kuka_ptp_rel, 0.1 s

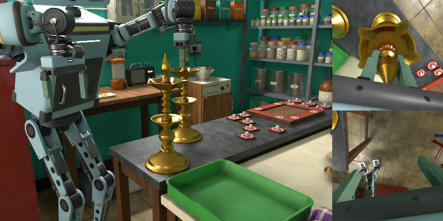R joints -45 115 71 99 101 -92 33, 477 -399 264, 0 0 -100, 0 -100 0, 110. L joints 133 15 -107 67 -66 89 58, 577 102 311, -1 0 -100, -17 99 1, 33. Torso joints 458. Base. Camera 1151 -949 449, -51 82 -26, 85 53 -2

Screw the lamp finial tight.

L: PTP_REL {A1 -0.71, A2 0.28, A3 1.39, A4 0.26, A5 -1.26, A6 0.58, A7 -11.31}
L: GRIP(23.5)
